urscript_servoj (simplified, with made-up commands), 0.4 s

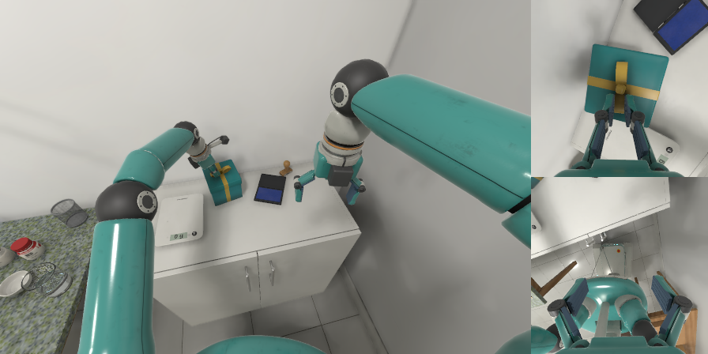R joints -30 18 83 -17 90 31, 427 -100 352, 0 0 -100, 0 -100 0, 96. L joints 3 53 50 -13 57 -54, 711 242 143, 32 -12 -94, -77 -61 -19, 15. Torso joints 521. Camera 142 5 700, 70 5 -71, 7 -100 0
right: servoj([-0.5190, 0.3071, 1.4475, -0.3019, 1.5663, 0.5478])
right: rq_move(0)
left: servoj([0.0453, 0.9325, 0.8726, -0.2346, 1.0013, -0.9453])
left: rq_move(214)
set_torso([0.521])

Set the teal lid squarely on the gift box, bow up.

left: servoj([0.0445, 1.0106, 0.7614, -0.2529, 1.0901, -0.9418])
left: rq_move(231)
